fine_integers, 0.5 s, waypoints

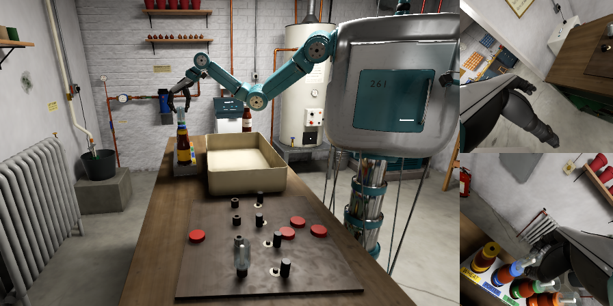R 118 -777 256, 0 0 -100, 52 -86 0, 27, tips 15 25 124, 24 67 125, 6 67 125. L 436 129 260, 0 0 -100, -100 0 0, 96, tips 15 12 123, 21 -106 124, 4 -106 125. Base. Camera 1066 -166 453, -87 -35 -34, -37 93 -1
11762,-77723,25577,30256,8449,-47,2704,1534,2498,12410,2396,6681,12515,564,6724,12489,43631,12922,25993,-22217,22208,13,9600,1521,1198,12310,2118,-10567,12424,410,-10621,12529,0,0,0

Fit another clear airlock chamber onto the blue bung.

11746,-77662,23309,30258,8453,-47,1204,1792,4863,11693,2209,5506,12192,557,5670,12103,43637,12927,26000,-22220,22207,8,9600,1521,1198,12310,2118,-10567,12424,410,-10621,12529,3,8,1
